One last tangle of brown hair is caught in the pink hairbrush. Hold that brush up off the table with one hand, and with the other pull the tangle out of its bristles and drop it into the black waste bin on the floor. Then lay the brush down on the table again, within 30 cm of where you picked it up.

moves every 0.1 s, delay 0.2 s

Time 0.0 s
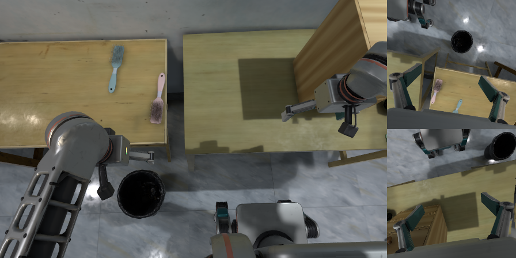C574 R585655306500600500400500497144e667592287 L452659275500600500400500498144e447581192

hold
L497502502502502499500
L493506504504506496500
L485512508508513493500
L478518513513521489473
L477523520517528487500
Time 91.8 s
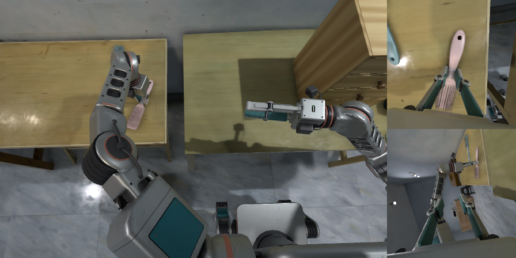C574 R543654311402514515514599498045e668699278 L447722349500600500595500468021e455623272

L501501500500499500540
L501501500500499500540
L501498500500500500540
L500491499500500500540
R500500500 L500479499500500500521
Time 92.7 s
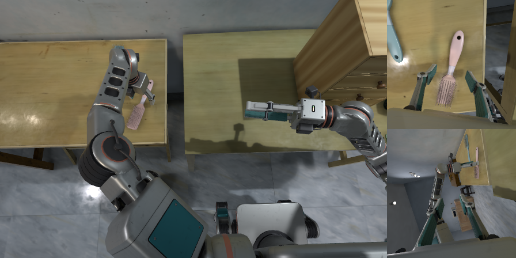C574 R543654311402514515514599498045e668699278 L447717348500600500595500469080e455620270

L506443489
L505454490
L503468493
L502482496
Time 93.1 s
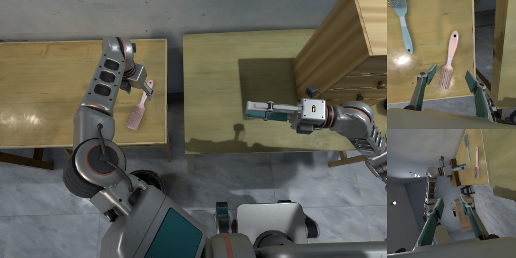C574 R543654311402514515514599498045e668699278 L449699345500600500595500469080e453610264

hold
hold
hold
hold
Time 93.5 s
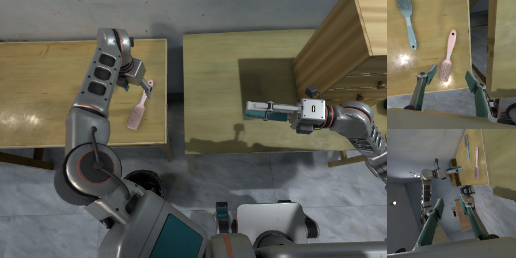C574 R543654311402514515514599498045e668699278 L450690344500600500595500469080e453605262

hold
L500500500
hold
hold
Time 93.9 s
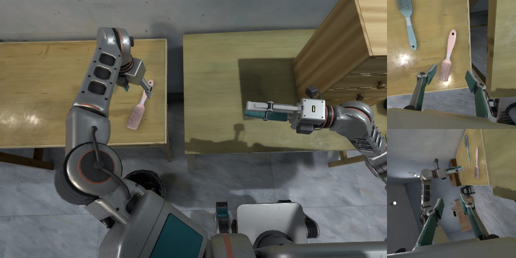C574 R543654311402514515514599498045e668699278 L450690344500600500595500469080e453605262

hold
hold
hold
hold
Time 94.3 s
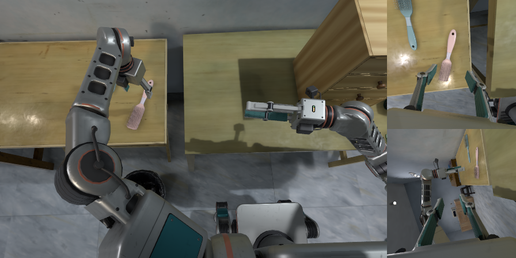C574 R543654311402514515514599498045e668699278 L450690344500600500595500469080e453605262

done
